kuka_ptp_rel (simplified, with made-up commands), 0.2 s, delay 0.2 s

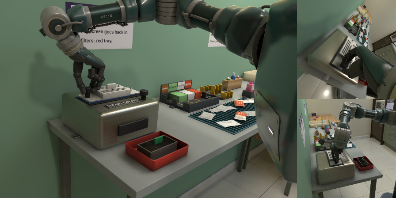R joints 109 43 -120 83 -89 111 -24, 533 -325 154, -1 -1 -100, -54 -84 1, 18, tips 12 28 124, 26 61 125, 6 60 124, -9 41 57, -21 41 51. Torso joints 705. Base. Camera 215 377 372, 17 -94 -30, -98 -20 8

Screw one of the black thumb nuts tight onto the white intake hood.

PTP_REL {A1 -1.39, A2 -0.82, A3 -0.97, A4 -9.38, A5 12.56, A6 0.39, A7 17.45}
GRIP(2.9)
SET_thumb({thumb_x 1.2, thumb_y 0.1, thumb_z -0.5})
SET_ring({ring_x 0.4, ring_y 1.7, ring_z 0.2})
